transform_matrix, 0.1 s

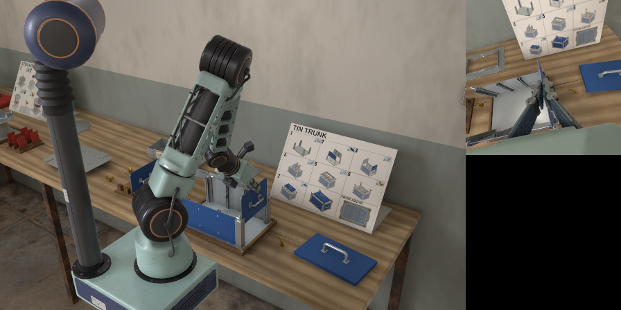R 507 59 198, 67 -1 -74, 0 -100 2, 1. Base. Camera -567 -647 972, 72 53 -45, 58 -81 -3
matrix: 0.739 -0.001 0.673 0.507 0.011 -1.000 -0.014 0.059 0.673 0.017 -0.739 0.198; gripper: 0.001
base: 0.000 0.000 0.000

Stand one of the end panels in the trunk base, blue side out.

matrix: 0.741 -0.001 0.672 0.506 0.010 -1.000 -0.013 0.060 0.672 0.017 -0.740 0.163; gripper: 0.000
